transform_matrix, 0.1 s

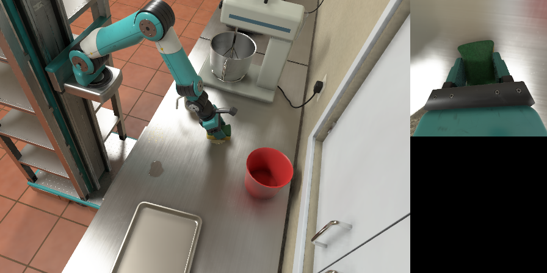R 752 -83 26, 53 16 -83, 28 -96 0, 53. Camera 840 -850 942, -12 61 -78, 95 30 9
matrix: 0.797 0.285 0.533 0.752 0.238 -0.959 0.156 -0.083 0.555 0.002 -0.832 0.026; gripper: 0.053

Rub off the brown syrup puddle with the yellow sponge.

matrix: 0.808 0.252 0.533 0.749 0.207 -0.968 0.143 -0.104 0.552 -0.005 -0.834 0.024; gripper: 0.051
